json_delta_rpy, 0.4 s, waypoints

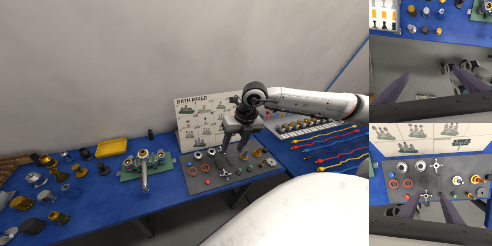R 332 -385 149, 0 0 -100, -44 -90 0, 57. L 320 360 311, 0 0 -100, 0 -100 0, 128. Base. Head -30 40. Camera 144 -42 577, 66 -38 -64, -50 -87 0

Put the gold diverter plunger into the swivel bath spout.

{"right": {"position": {"x": -78.7, "y": -135.3, "z": -17.7}, "rotation": {"roll": 0.0, "pitch": 0.0, "yaw": -2.8}}, "left": {"position": {"x": -0.3, "y": -0.1, "z": 0.3}, "rotation": {"roll": 0.1, "pitch": 0.0, "yaw": 0.0}}, "head": {"pan": 0.1, "tilt": 0.0}}
